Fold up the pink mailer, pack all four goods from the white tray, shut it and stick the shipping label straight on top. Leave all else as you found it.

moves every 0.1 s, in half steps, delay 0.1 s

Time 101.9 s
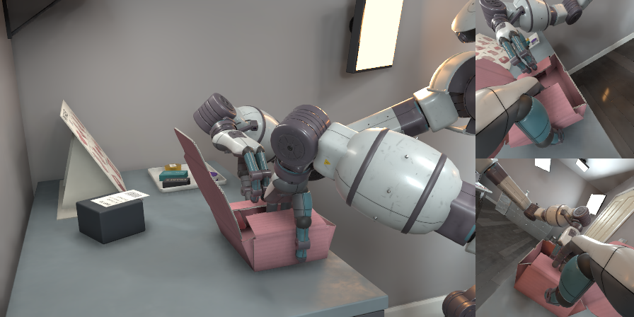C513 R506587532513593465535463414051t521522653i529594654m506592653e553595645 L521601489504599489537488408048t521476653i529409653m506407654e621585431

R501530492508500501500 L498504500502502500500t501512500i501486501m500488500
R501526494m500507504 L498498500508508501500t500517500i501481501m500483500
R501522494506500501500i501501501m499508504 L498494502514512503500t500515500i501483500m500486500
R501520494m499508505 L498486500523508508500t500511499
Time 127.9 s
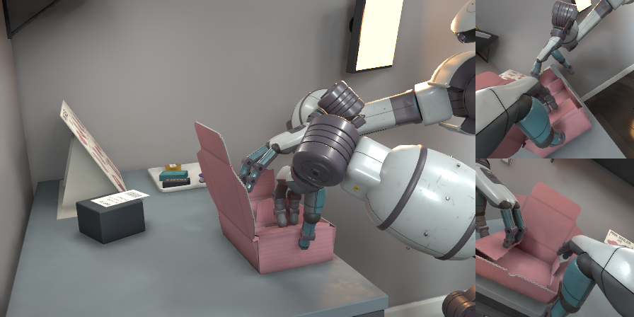C513 R520586533476596484408472473119t522477646i530638648m505639649e550578659 L523590485491596526527527408052t522479654i530407654m506406655e630592428

R483506504501500494500t501500500 Lm500503500
R484504500503500494500t498500499
R484504496503500494500t498500500
R484504494
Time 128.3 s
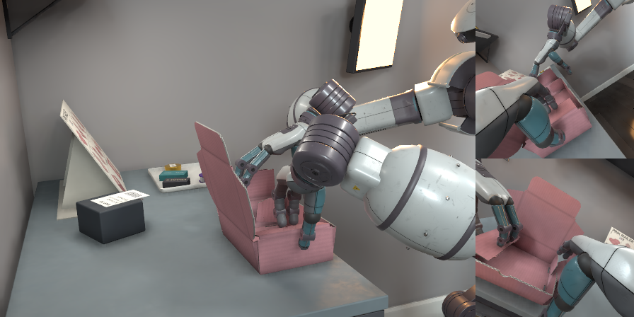C513 R517586534480597485407477473119t523477647i530639648m505639649e550578659 L523590485491596526527527408051t522479654i530407654m506407654e630592428

R486504495500500498500
R488504497500500498500
R486508497
R484512494 Lm500503500
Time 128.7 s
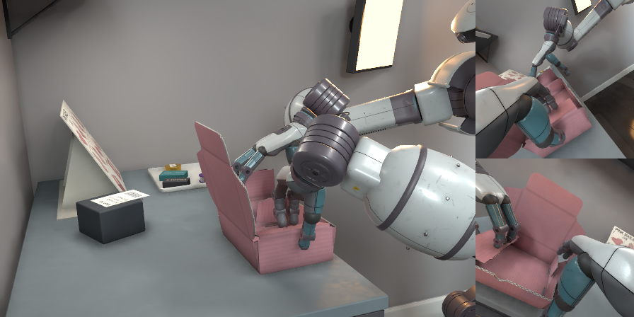C513 R514587533482597486406479472119t521476646i530639648m505639649e550578658 L523590485491596526527527408052t522479654i530407654m506406654e630592428

hold
R496504498 Lm500502501
hold
hold
R496502496500498498500t500505503i500498502m500497502
